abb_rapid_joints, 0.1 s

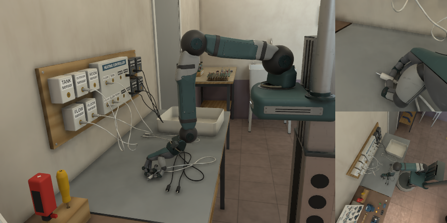R joints -23 70 111 -49 47, 534 238 1, 12 53 -84, 97 -22 0, 1, tips 18 34 106, 18 56 108, 6 44 66. Torso joints 757. Base. Camera 173 1136 566, 28 -92 -28, -96 -28 -5
MoveAbsJ [-22.9,69.6,111.1,-48.6,47.2], vmax, fine, tool0;
g_MoveTo 1.2;
Set_thumb [17.9,33.9,106.2];
Set_index [18.5,56.5,108.1];
Set_middle [6.4,43.6,65.7];
Set_torso [756.8];
Set_base [0.0,0.0,0.0];

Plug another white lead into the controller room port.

MoveAbsJ [-22.7,64.9,114.7,-47.4,47.4], vmax, fine, tool0;
g_MoveTo 0.0;
Set_thumb [18.0,35.8,104.9];
Set_index [18.6,53.8,106.2];
Set_middle [6.4,43.6,65.1];
Set_base [0.3,0.0,0.0];
